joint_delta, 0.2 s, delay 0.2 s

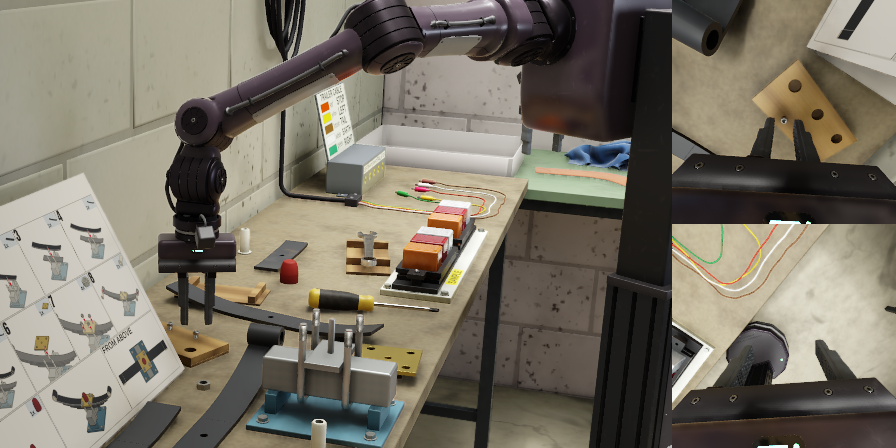R joints 98 77 -104 115 -84 -1 -40, 393 -356 168, 0 0 -100, -23 -97 0, 79. L joints 55 93 -93 60 -57 20 27, 240 721 50, 0 -1 -100, 58 81 -1, 24. Torso joints 824. Base. Camera -995 1698 609, 68 -69 -25, -71 -71 5

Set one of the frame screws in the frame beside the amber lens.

R500501500501500500500500 L482486482497542506523500 B500500500
